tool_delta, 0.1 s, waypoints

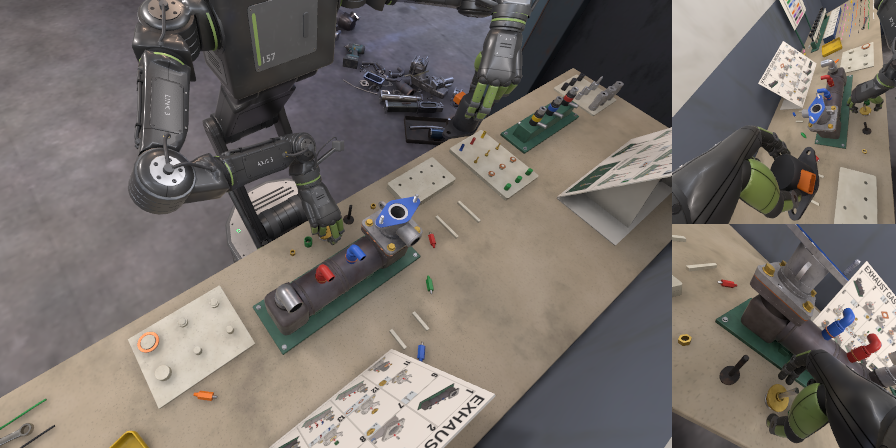R 21 784 473, -2 100 -3, 58 -2 -81, 50, tips 15 14 124, 24 79 125, 7 79 125, -10 40 66, -22 39 59. L 311 487 602, 1 100 0, 16 0 99, 45, tips 15 -15 124, 23 -75 125, 6 -75 125, -10 -43 56, -22 -42 51. Base. Camera 821, 5 85 53, 100 -6 0

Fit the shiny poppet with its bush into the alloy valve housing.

R498500481502502500489t501507500i500496500m500495499r500500499l501501499 L500500499500500500486t502473494i499513497m500513496r500500500l500500500 B501500500
